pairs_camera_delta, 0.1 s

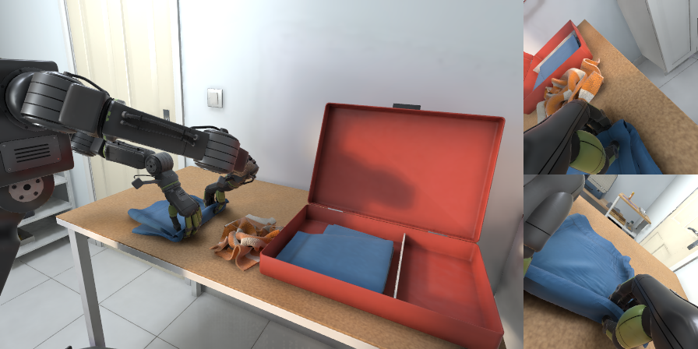R -169 129 1089, -12 92 37, -84 -30 46, 6, tips 17 42 120, 21 63 124, 4 64 124, -12 65 122, -28 65 110. L -247 179 942, -11 93 36, -88 -26 40, 6, tips 17 -42 120, 21 -63 124, 4 -64 124, -13 -64 122, -27 -66 109. Base. Camera 501, 4 -94 -33

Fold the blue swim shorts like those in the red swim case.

R: position x=-4 y=+4 z=+2 rotation rx=-0.4 ry=+0.0 rz=-0.3 grip=-6 thumb thumb_x=+1 thumb_y=+13 thumb_z=-5 index index_x=+0 index_y=-11 index_z=-3 middle middle_x=+0 middle_y=-5 middle_z=-1 ring ring_x=+0 ring_y=-4 ring_z=+0 little little_x=+0 little_y=-2 little_z=+0 | L: position x=-5 y=+1 z=+2 rotation rx=-0.1 ry=-0.1 rz=+0.2 grip=-6 thumb thumb_x=+1 thumb_y=-14 thumb_z=-6 index index_x=+0 index_y=+12 index_z=-3 middle middle_x=+1 middle_y=+5 middle_z=-1 ring ring_x=+0 ring_y=+3 ring_z=+0 little little_x=+0 little_y=+2 little_z=+0 | base forward=+0 left=+0 turn_left=+0.0
